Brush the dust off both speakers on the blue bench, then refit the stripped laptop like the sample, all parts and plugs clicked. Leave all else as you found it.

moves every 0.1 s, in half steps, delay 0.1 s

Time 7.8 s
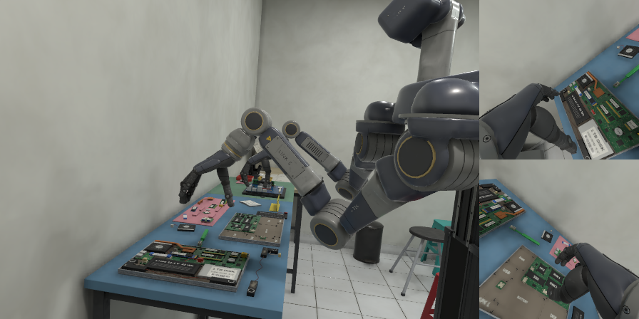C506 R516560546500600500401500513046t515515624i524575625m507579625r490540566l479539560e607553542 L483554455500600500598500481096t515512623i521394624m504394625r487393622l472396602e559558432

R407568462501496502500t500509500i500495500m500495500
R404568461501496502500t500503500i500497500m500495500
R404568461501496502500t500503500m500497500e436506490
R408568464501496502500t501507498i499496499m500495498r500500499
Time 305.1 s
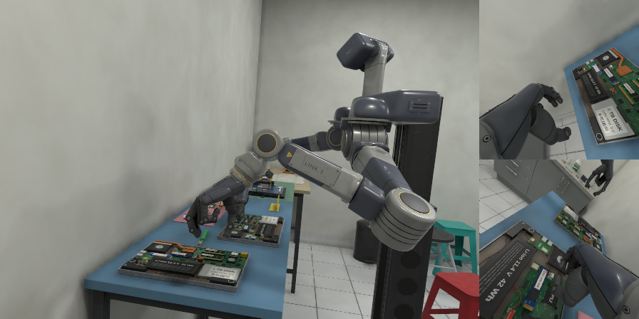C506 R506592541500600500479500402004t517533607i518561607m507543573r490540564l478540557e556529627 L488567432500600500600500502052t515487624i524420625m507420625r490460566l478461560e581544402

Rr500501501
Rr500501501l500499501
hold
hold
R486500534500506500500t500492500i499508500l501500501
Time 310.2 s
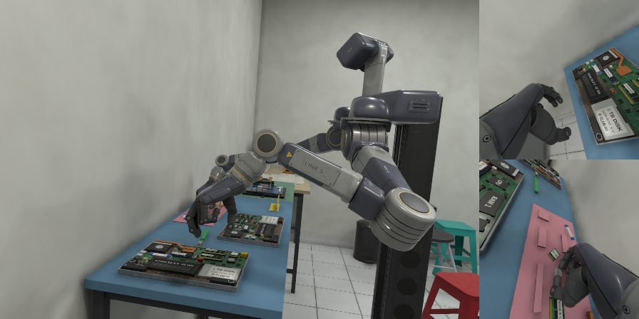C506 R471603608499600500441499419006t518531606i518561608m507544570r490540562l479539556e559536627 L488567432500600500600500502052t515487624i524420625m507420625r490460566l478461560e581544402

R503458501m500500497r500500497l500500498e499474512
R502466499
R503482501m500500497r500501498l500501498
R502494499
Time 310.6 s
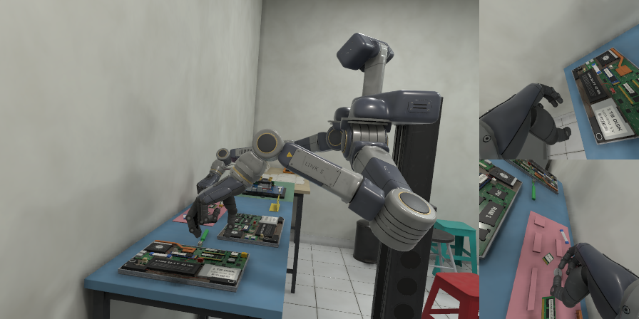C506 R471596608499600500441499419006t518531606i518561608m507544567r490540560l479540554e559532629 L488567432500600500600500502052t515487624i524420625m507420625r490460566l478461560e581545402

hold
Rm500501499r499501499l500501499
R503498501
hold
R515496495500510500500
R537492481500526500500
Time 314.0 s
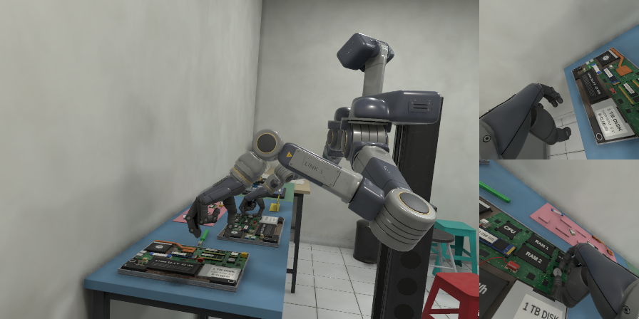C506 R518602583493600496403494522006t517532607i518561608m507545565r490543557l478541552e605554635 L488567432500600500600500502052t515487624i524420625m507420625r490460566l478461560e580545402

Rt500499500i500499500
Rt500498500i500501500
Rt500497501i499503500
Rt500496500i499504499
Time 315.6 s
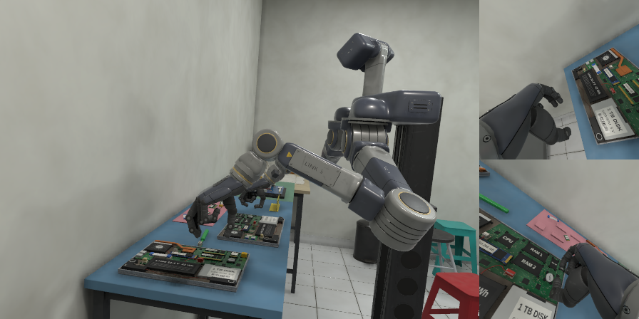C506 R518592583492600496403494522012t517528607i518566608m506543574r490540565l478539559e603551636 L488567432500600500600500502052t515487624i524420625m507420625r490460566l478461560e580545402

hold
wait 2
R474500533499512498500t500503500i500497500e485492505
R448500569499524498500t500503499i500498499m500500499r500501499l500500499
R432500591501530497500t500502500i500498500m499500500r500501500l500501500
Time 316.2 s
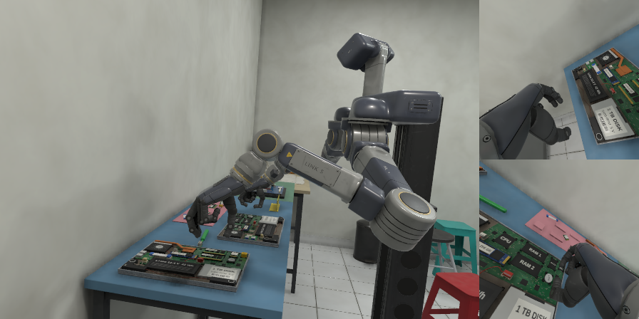C506 R516592586493600496403494525011t517528607i518566608m506543574r490540566l479539560e602551637 L488567432500600500600500502052t515487624i524420625m507420625r490460566l478461560e580545402

R427502600500532496500t500501499m500500499e459490503
R424502603500534496500t500501500m500500501r500500501l500500501e450484503
R423500604501534497500t500501499i500498499m500500499r500500499l500500499e444484499
R423500604502534499500t500499500i500499500m500500501r500499500l500499500e438482498
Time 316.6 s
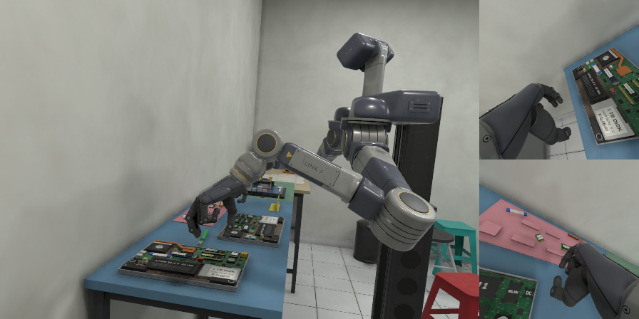C506 R497593610496600497414498551008t517531606i518564608m506543574r490540566l479539560e589547637 L488567432500600500600500502052t515487624i524420625m507420625r490460566l478461560e580544402

R422500602502534499500e434480493
R422500602502536499500t500499501r500500501e427476488
R423502604502536499500e421472482
R427502600504534498500
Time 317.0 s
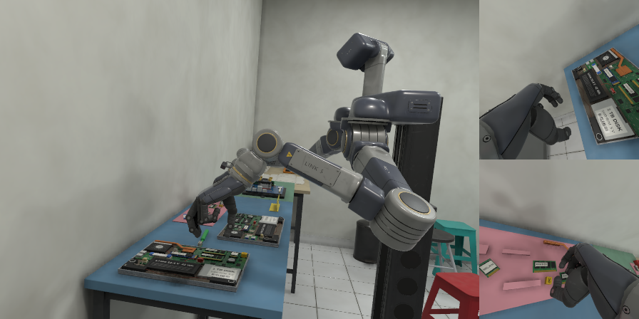C506 R481593630497600498428499569008t517530606i518564608m506543574r490540566l479539560e578544635 L488567432500600500600500502052t515487624i524420625m507420625r490460566l478461560e580544402

R433500590504530498500
R456498560502520499500
R480498530503510501500
R495498512
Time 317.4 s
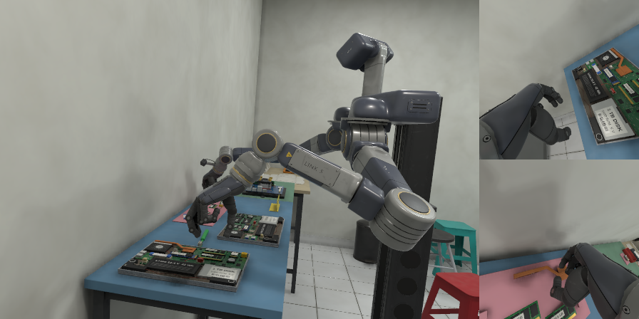C506 R467594648499600499444501583008t517530607i518564608m506543574r490540566l479539560e562538629 L488567432500600500600500502052t515487624i524420625m507420625r490460566l478461560e581545402

R500498504
hold
hold
hold
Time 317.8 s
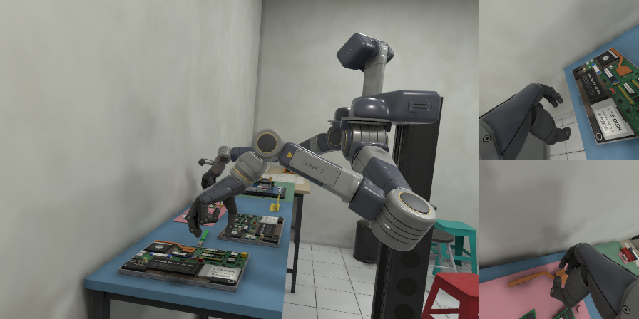C506 R466593649499600500445500584008t517530607i518564608m506543574r490540566l479539560e561537628 L488567432500600500600500502052t515487624i524420625m507420625r490460566l478461560e581545402

R500518500502498499500
R499536503501496497500
R499538503
R501530502
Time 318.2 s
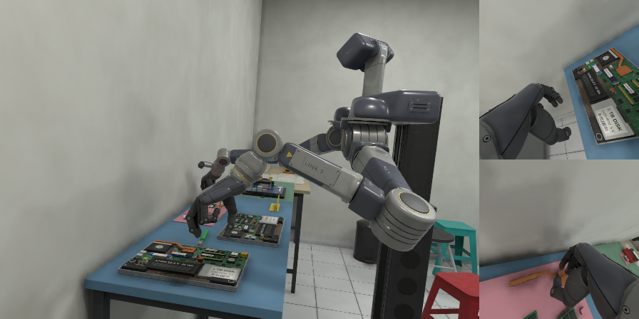C506 R465599650500600500444500583008t517530607i518564608m506543574r490540566l479539560e559540626 L488567432500600500600500502052t515487624i524420625m507420625r490460566l478461560e581545402

R502518499
R503510501
R503502501
hold
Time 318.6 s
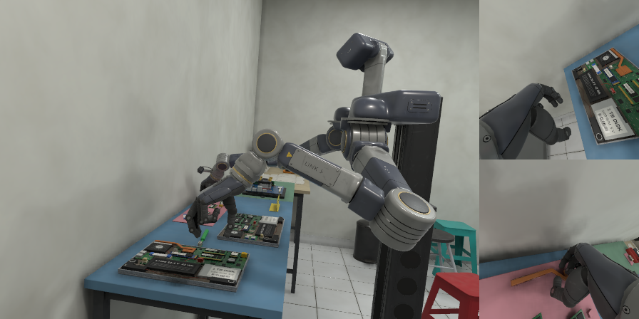C506 R465602650500600500444500583008t517530607i518564608m506543574r490540566l479539560e559541625 L488567432500600500600500502052t515487624i524420625m507420625r490460566l478461560e581545402

R502498499
hold
Rt500504500i500496500
Rt500505500i500495500
hold
Ri500495500
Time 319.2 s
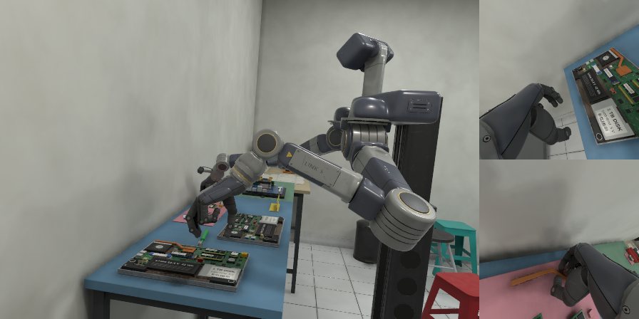C506 R465603650500600500444500583004t517533607i518561608m506543574r490540566l479539560e559541625 L488567432500600500600500502052t515487624i524420625m507420625r490460566l478461560e581545402

Ri500495500
Rt500502500i501495500
Rt500502500i501495500
Rt500499499i500499499
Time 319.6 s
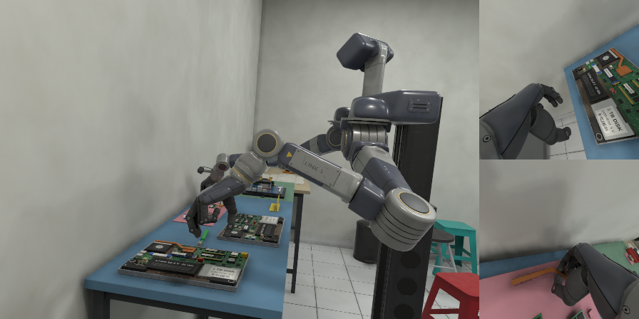C506 R465602650500600500444500583000t517535607i519556608m506543574r490540566l479539560e559541625 L488567432500600500600500502052t515487624i524420625m507420625r490460566l478461560e581545402

Rt500501498i500497498m500500498r500500498l500501499
Rt501503497i501497497m500500497r500500497l501500497
R503496501t501504498i501496498m500500497r500500497l501501497
R503484501m500500497r500500497
R502468499m500500497r500500497l501500497e500482509
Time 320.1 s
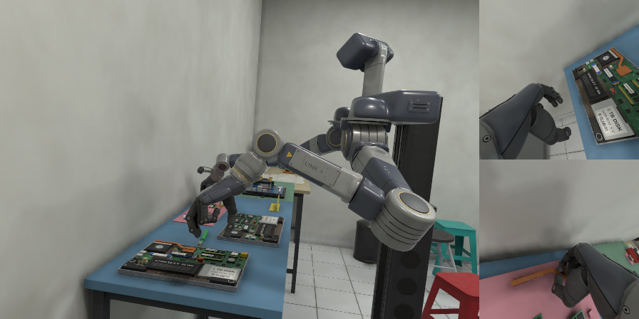C506 R465602650500600500444500583000t518535606i519554608m506543572r490540564l479539557e559541625 L488567432500600500600500502052t515487624i524420625m507420625r490460566l478461560e581545402

R504460498m500500497r500500497l500500498
R504460500m500500497r500500497l500500498
R502472499
Rm500500497r500501498l500501498
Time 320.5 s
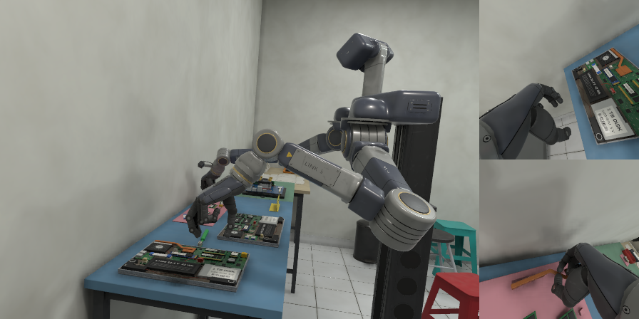C506 R465595650500600500444500583000t518535606i519554608m506543568r490540560l479540555e560537628 L488567432500600500600500502052t515487624i524420625m507420625r490460566l478461560e581545402

R501496502
R503498501
Rm500501499r499501499l500501499
hold
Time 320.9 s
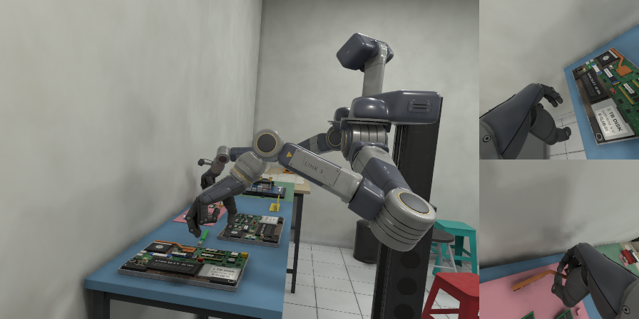C506 R465593650500600500444500583000t518535606i519554608m507543565r490541558l479541553e560537628 L488567432500600500600500502052t515487624i524420625m507420625r490460566l478461560e581545402

R504498494
R514498461497500504500
R525500425495500507500
R532500399494500510500e531526509
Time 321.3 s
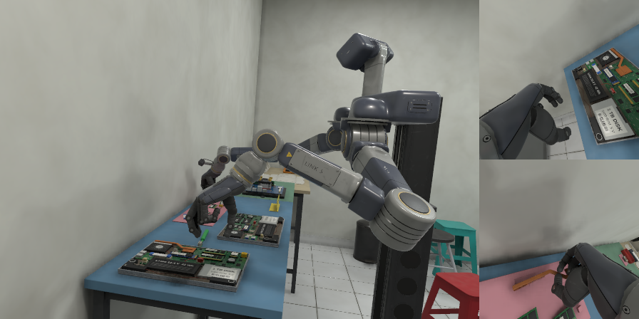C506 R466593646499600499444500583000t518535606i519554608m506544565r490542558l478541552e561538629 L488567432500600500600500502052t515487624i524420625m507420625r490460566l478461560e581545402

R536500385492502511500e527526504
R540502379492502511500e522532495
R539502377492502511500e514534488
R537502378490502512500e507534483
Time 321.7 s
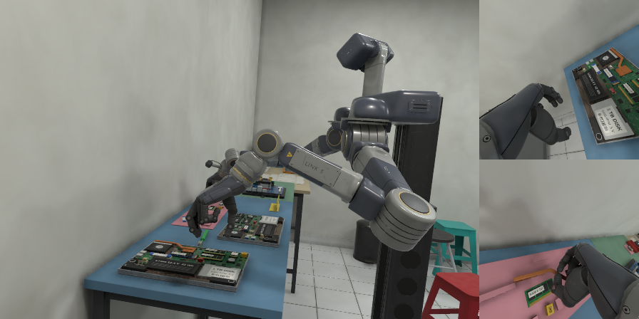C506 R474594622491599495445499583000t518535607i519554607m507544565r490542558l478541552e568545630 L488567432500600500600500502052t515487624i524420625m507420625r490460566l478461560e581544402

R535502379490500512500e501534479
R536502376490500512500e494532474
R535504375491500509500e487532466
R537502378491500509500e483530462
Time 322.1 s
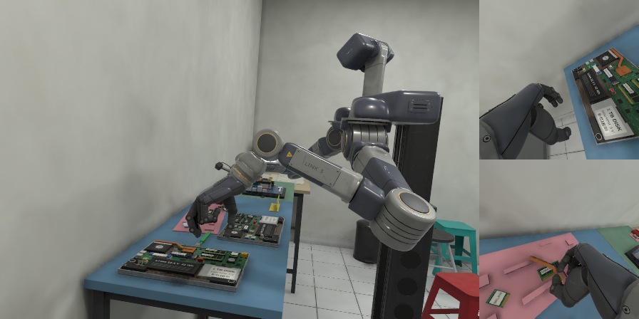C506 R482594592480597488447500585000t520532609i520550603m507544565r490541558l478541552e569554623 L488567432500600500600500502052t515487624i524420625m507420625r490460566l478461560e581544402

R538502380492500511500e479530459
R539502382492502511500e474528453
R537502383492502511500e470526446
R535502384490502512500e470524441
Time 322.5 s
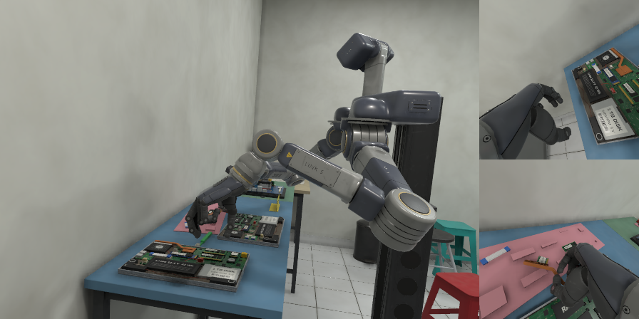C506 R490594568473595482447501585000t519533609i520550604m507544565r490542558l478541552e565559616 L488567432500600500600500502052t515487624i524420625m507420625r490460566l478461560e581545402

R534506391492500511500e472522440
R527514421495500507500e483518453
R516520456496500504500
R508518480
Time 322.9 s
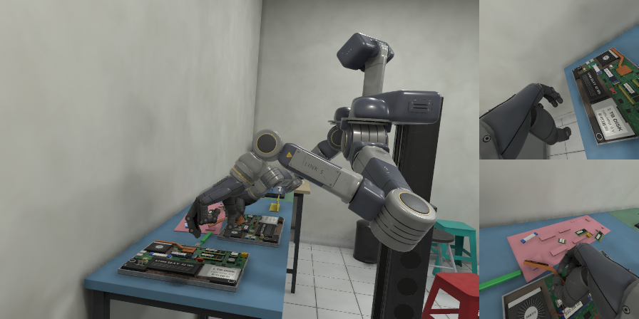C506 R497596546466591478448501585000t519533609i520550604m507544565r490542558l478541552e560564604 L488567432500600500600500502052t515487624i524420625m507420625r490460566l478461560e581545402

R504514496
hold
hold
hold
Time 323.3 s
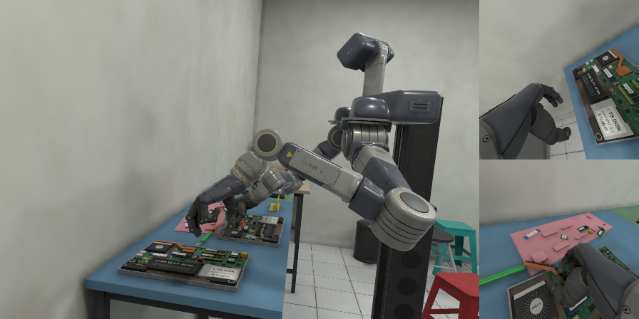C506 R497598544465591477448502585000t518533608i520550604m507544565r490542557l478541552e560565602 L488567432500600500600500502052t515487624i524420625m507420625r490460566l478461560e580544402

hold
hold
R503514492
R504520489
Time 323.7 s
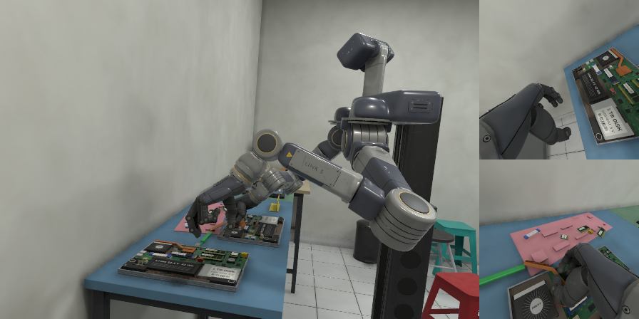C506 R497598544465591477448502585000t518533608i520550604m507544565r490542557l478541552e560565602 L488567432500600500600500502052t515487624i524420625m507420625r490460566l478461560e580545402

R505524488497498499500
R505528488
R505530488
hold
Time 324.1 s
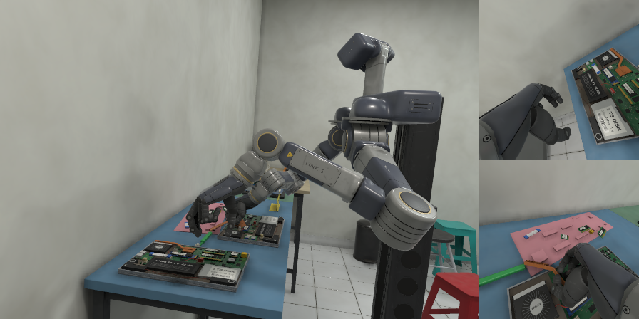C506 R497598544465591476447502585000t519533608i520550603m507544565r490543556l478542552e561565602 L488567432500600500600500502052t515487624i524420625m507420625r490460566l478461560e580544402

hold
R506528486
hold
hold
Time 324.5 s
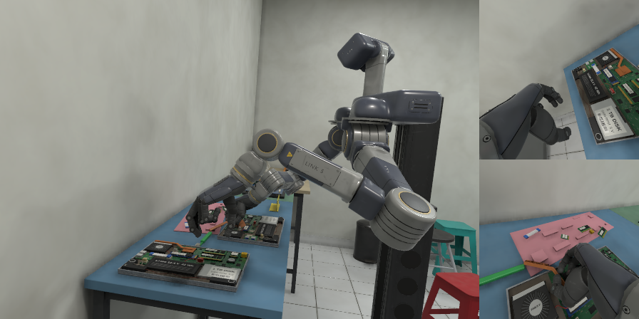C506 R497599544466591476447502585000t519533608i520551603m507544565r490543556l478542551e561565603 L488567432500600500600500502052t515487624i524420625m507420625r490460566l478461560e580545402

R507526483
R509526482499502503500
R510528479
R511530477
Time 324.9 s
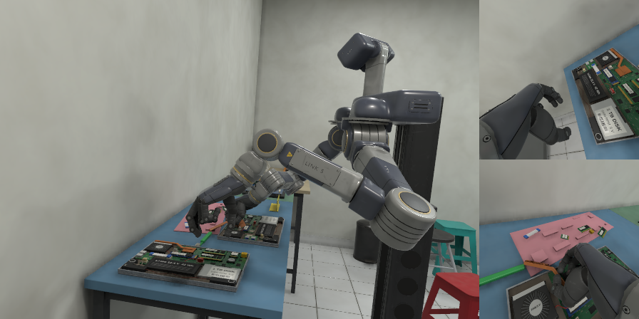C506 R497599544465591476447502585000t519533608i520550603m507544565r490543556l478542551e561565602 L488567432500600500600500502052t515487624i524420625m507420625r490460566l478461560e580544402

R511534477
R511538477
R511540477
R511544477
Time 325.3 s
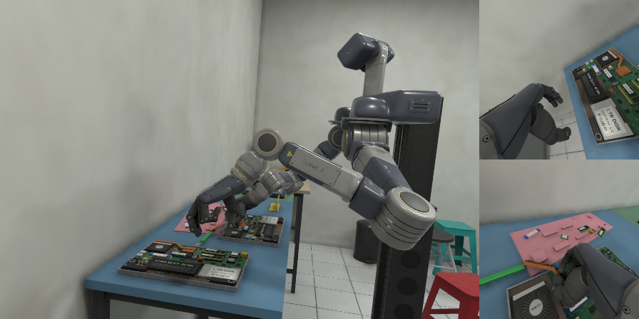C506 R497599544465591477447502585000t519533608i520551603m507544565r490543556l478542551e561565602 L488566433500600500600500502052t515487624i524420625m507420625r490460566l478461560e580544402

hold
R512546476
hold
hold
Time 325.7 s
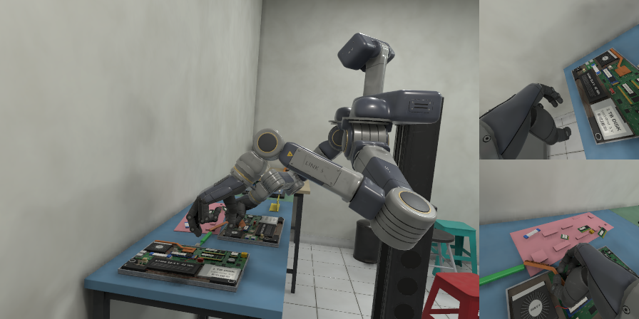C506 R497599544465591476447502585000t519533607i520551603m507544565r490543556l478542551e561565602 L488567433500600500600500502052t515487624i524420625m507420625r490460566l478461560e580544402

R504544485498484501500e514502515
R495544494498468501500e523492540
R485540501497460504500e527488549
R478532505499454503500e524478553
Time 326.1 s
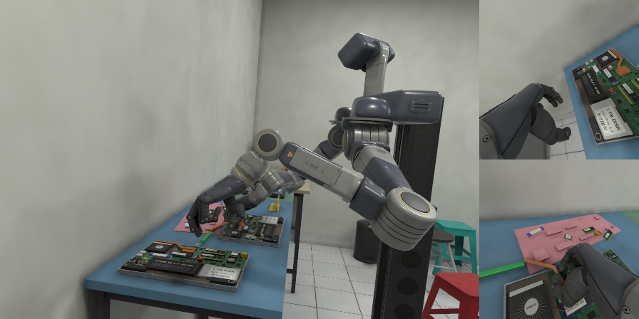C506 R496601545469591472437503578001t522534606i520555603m507544565r490542557l478541552e563564608 L489566432500600500600500502052t515487624i524420625m507420625r490460566l478461560e580545402

R471526508503452501500e516468550
R468520512502452499500e508460547
R462520514502450499500e501456542
R454520516502450499500e489450535
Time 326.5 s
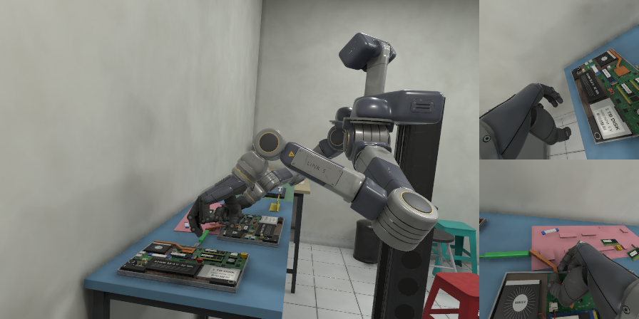C506 R493602546480590461414503552002t528533606i519556607m507544565r490542558l478541552e567557620 L489566432500600500600500502052t515487624i524420625m507420625r490460566l478461560e580544402

R454520515502452499500e479442529
R453520513504452500500e467432519
R451522509504452500500e454424507
R449522510504456500500e450434494
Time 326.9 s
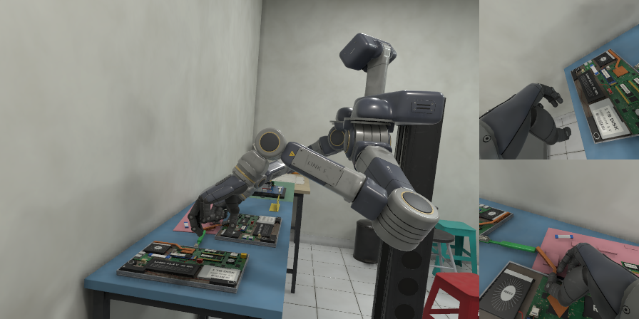C506 R487602548495590456401503517002t530531607i519551606m507544565r490542558l478541552e563543627 L489566432500600500600500502052t515487624i524420625m507420625r490460566l478461560e580544402

R454520510505466502500e465464489
R466520517505478502500t490507498i500500501r500501500
R473522518503490501500t490508498
R478522518503498501500
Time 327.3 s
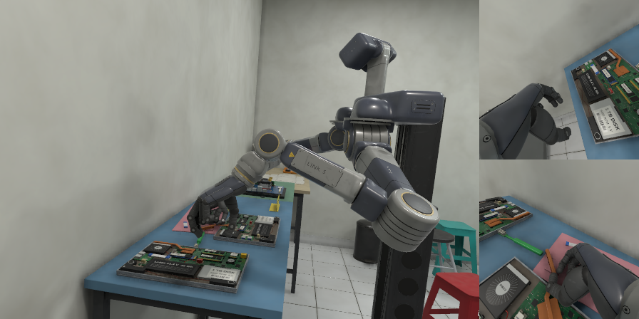C506 R481602546507590457401503489000t528532607i520550606m507544565r490542558l478541552e555532626 L489566431500600500600500502052t515487624i524420625m507420625r490460566l478461560e580544402

R482522518
hold
hold
hold
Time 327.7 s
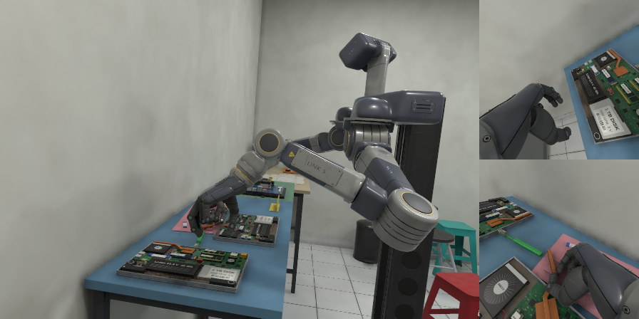C506 R480602547507590456401502488000t528532607i520550606m507544565r490543558l478541552e555532626 L489566432500600500600500502052t515487624i524420625m507420625r490460566l478461560e580544402

hold
hold
hold
hold
